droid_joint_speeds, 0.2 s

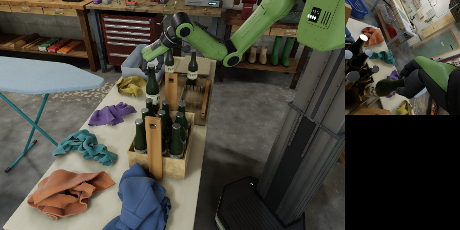R joints 20 21 109 -93 -1, 546 -332 330, -4 -34 -94, 99 -12 0, 21, tips 15 28 124, 24 64 125, 6 64 125, -10 43 56. Torso joints 931. Base. Camera 814 486 773, -32 -72 -61, -92 40 1

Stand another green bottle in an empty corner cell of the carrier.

[-0.01, -0.05, 0.01, 0.02, -0.09, 0.94, 0.000, 0.000, 0.000, 0.000, 0.000, 0.000, 0.000, 0.000, 0.000, 0.000, 0.000, 0.000, 0.000, 0.000, 0.000, 0.00]
